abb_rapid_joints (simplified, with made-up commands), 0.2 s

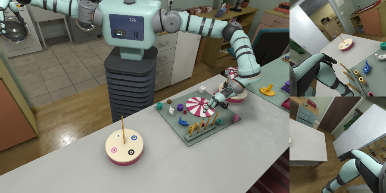R joints 90 90 -50 107 -122 104 -172, 459 -320 484, 0 0 -100, 100 0 0, 81, tips 13 -10 103, 18 89 104, 3 90 105. L joints 11 89 -21 85 152 -69 -41, 406 469 183, -6 -18 -98, -71 70 -9, 60, tips 13 11 103, 13 -88 104, 5 -36 63. Torso joints 321. Base. Camera 1002 263 711, -75 -12 -65, -18 98 2
T_ROB_R: MoveAbsJ [89.9,90.2,-50.0,106.6,-122.0,104.3,-172.1], v10, fine, tool0;
T_ROB_R: g_MoveTo 80.6;
T_ROB_R: Set_thumb [12.6,-10.3,103.3];
T_ROB_R: Set_index [17.8,89.0,104.3];
T_ROB_R: Set_middle [3.4,89.6,105.3];
T_ROB_L: MoveAbsJ [11.3,89.2,-20.5,84.9,151.6,-68.9,-40.8], v10, fine, tool0;
T_ROB_L: g_MoveTo 60.0;
T_ROB_L: Set_thumb [12.7,10.6,103.2];
T_ROB_L: Set_index [13.1,-87.7,104.3];
T_ROB_L: Set_middle [4.9,-36.4,63.0];
Set_torso [320.9];
Set_base [0.0,0.0,0.0];

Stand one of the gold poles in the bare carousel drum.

T_ROB_R: MoveAbsJ [89.5,90.2,-50.1,106.8,-122.0,104.0,-171.9], v10, fine, tool0;
T_ROB_L: MoveAbsJ [3.7,92.2,-17.0,84.4,155.0,-66.8,-52.4], v200, fine, tool0;
T_ROB_L: g_MoveTo 60.3;
T_ROB_L: Set_thumb [12.7,10.3,103.3];
T_ROB_L: Set_index [13.7,-89.1,104.2];
T_ROB_L: Set_middle [4.9,-36.4,62.9];
Set_torso [322.4];
